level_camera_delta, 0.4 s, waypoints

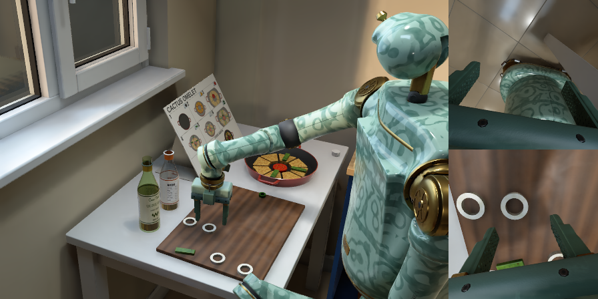R -6 830 1157, 1 100 1, 98 0 -21, 70. L 92 953 764, 0 100 0, 4 0 100, 110. Base. Camera 1662, 2 46 89, 100 -4 0

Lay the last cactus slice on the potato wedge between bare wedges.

R429516412499495501500 L500500500 B500500500
